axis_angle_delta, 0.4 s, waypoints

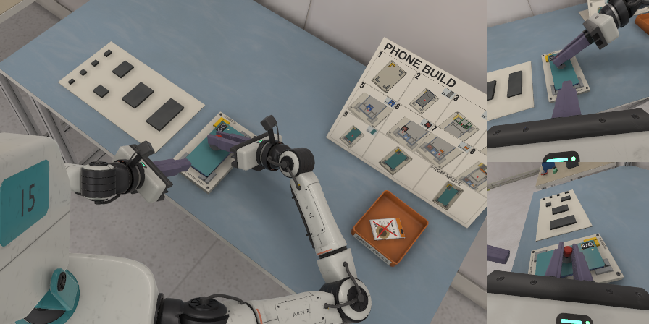R 548 -234 56, 51 69 -51, 63 -70 -33, 18. L 442 -164 93, 55 -54 -64, -70 -71 0, 0. Base. Camera -98 -254 1061, 50 -4 -86, 4 -100 8

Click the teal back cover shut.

right position: -0.2 0.2 1.5; rotation: -0.81 -0.58 -0.10 5.4; gripper: 0.0
left position: 0.0 0.0 0.0; rotation: 0.20 -0.26 0.95 0.9; gripper: 0.0
